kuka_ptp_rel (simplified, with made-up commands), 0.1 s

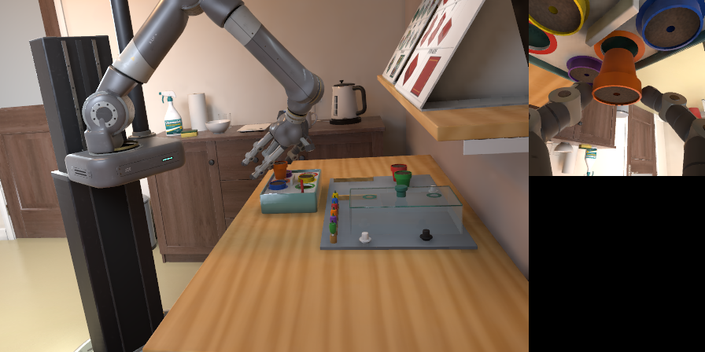R joints -50 36 -13 104 16 81 96, 320 397 118, -55 17 -82, -25 -97 -3, 47, tips 0 -36 176, 30 116 165, 0 34 178, -30 110 168. Torso joints 702. Base. Camera 1184 -564 422, -67 69 -26, 73 68 -9

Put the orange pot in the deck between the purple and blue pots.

PTP_REL {A1 -0.01, A2 0.06, A3 0.00, A4 -0.07, A5 -0.01, A6 0.03, A7 0.01}
GRIP(31.9)
